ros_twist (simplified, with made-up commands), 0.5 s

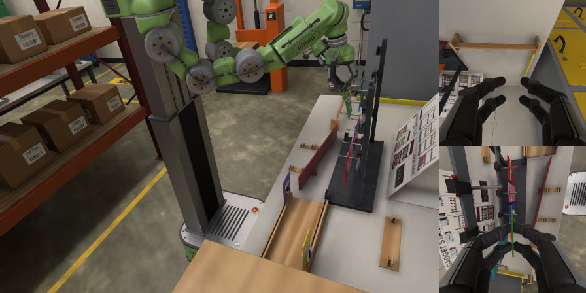R 604 82 341, 20 -1 -98, -98 -1 -20, 0, tips 18 -7 145, 18 5 146, -18 6 146, -18 -6 146. L 483 531 229, 64 0 -77, 0 100 0, 24, tips 19 20 147, 18 -20 147, -18 -20 147, -18 20 147. Base. Camera 761 -995 863, -47 68 -56, 87 46 -17

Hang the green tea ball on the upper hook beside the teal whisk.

right_twist: {linear: {x: 0.057, y: 0.001, z: -0.011}, angular: {x: 0.01, y: -0.07, z: 0.00}}
right_gripper: {position: 0.000}
right_thumb: {thumb_x: 0.000, thumb_y: 0.000, thumb_z: 0.000}
right_index: {index_x: 0.000, index_y: 0.000, index_z: 0.000}
right_middle: {middle_x: 0.000, middle_y: 0.000, middle_z: 0.000}
right_ring: {ring_x: 0.000, ring_y: 0.000, ring_z: 0.000}
left_twist: {linear: {x: 0.001, y: 0.000, z: 0.000}, angular: {x: 0.00, y: 0.00, z: 0.00}}
left_gripper: {position: 0.024}
left_thumb: {thumb_x: 0.000, thumb_y: 0.000, thumb_z: 0.000}
left_index: {index_x: 0.000, index_y: 0.000, index_z: 0.000}
left_middle: {middle_x: 0.000, middle_y: 0.000, middle_z: 0.000}
left_ring: {ring_x: 0.000, ring_y: 0.000, ring_z: 0.000}
cmd_vel: {linear: {x: 0.000, y: 0.000}, angular: {z: 0.000}}
